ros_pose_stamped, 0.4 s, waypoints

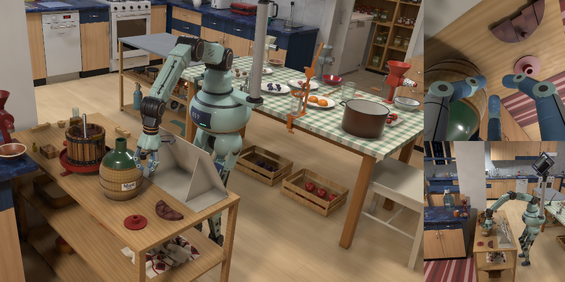R 635 248 177, 9 1 -100, 87 49 9, 27, tips 0 -21 146, 19 10 146, -18 11 146. Base. Camera 1536 1377 1021, -67 -60 -44, -69 72 8
pose: {position: {x: 0.6351, y: 0.2480, z: 0.1771}, orientation: {x: 0.506, y: 0.861, z: 0.029, w: 0.035}}
gripper: {position: 0.0267}
thumb: {thumb_x: 0.0000, thumb_y: -0.0215, thumb_z: 0.1461}
index: {index_x: 0.0187, index_y: 0.0104, index_z: 0.1462}
middle: {middle_x: -0.0184, middle_y: 0.0106, middle_z: 0.1464}
base: {forward: 0.0000, left: 0.0000, turn_left: 0.000}

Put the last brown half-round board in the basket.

pose: {position: {x: 0.6454, y: 0.2962, z: 0.1406}, orientation: {x: 0.718, y: 0.693, z: 0.051, w: 0.047}}
thumb: {thumb_x: 0.0000, thumb_y: -0.0216, thumb_z: 0.1461}
index: {index_x: 0.0188, index_y: 0.0104, index_z: 0.1462}
middle: {middle_x: -0.0186, middle_y: 0.0106, middle_z: 0.1464}
base: {forward: -0.0001, left: 0.0000, turn_left: 0.000}
